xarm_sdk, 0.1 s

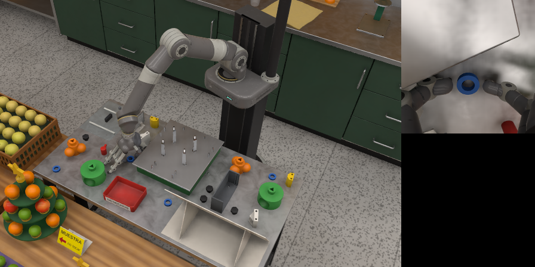R 631 -116 4, 3 -1 -100, 98 -22 3, 45, tips 0 -36 157, 30 122 159, 0 33 160, -30 122 159. Base. Camera 1392 1009 1572, -52 -46 -72, -69 72 4
arm.set_servo_cartesian([630.6, -116.5, 4.1, 178.1, 0.0, 77.4])
arm.set_gripper_position(254)
arm.move_thumb(0.0, -35.5, 157.4)
arm.move_index(30.3, 122.4, 159.1)
arm.move_middle(0.0, 33.2, 160.2)
arm.move_ring(-30.3, 122.3, 159.2)
base.move(0.0, 0.0, 0.0)

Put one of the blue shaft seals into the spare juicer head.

arm.set_servo_cartesian([631.0, -116.4, 4.3, 177.9, -0.1, 77.5])
arm.set_gripper_position(233)
arm.move_thumb(0.0, -32.6, 158.5)
arm.move_index(30.3, 125.0, 156.6)
arm.move_middle(0.0, 29.2, 160.2)
arm.move_ring(-30.3, 124.3, 157.2)
base.move(0.1, 0.0, 0.0)
